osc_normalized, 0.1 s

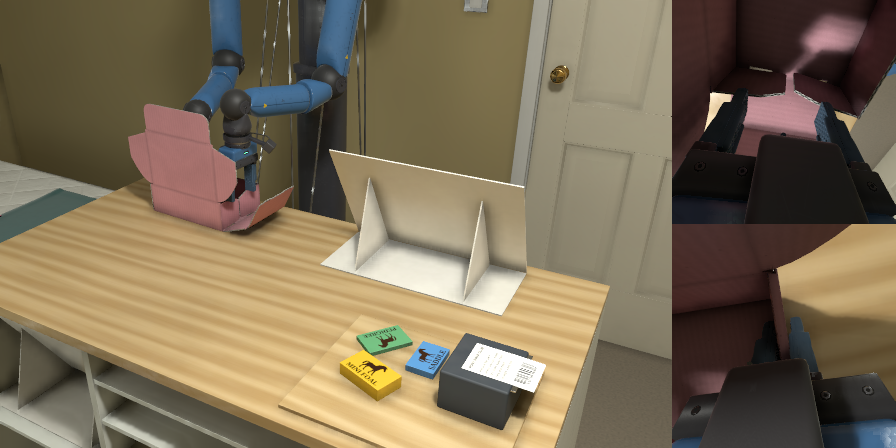R 489 -119 44, 56 -9 -82, -2 -99 10, 16. L 473 122 86, 2 0 -100, -100 2 -2, 73. Base. Camera 1669 1103 737, -78 -45 -44, -51 86 0

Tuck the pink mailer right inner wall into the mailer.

[0.000, -0.001, -0.025, 0.000, 0.000, 0.000, 0.71, 0.000, 0.000, 0.000, 0.000, 0.000, 0.000, -0.57, 0.000, 0.000, 0.000]
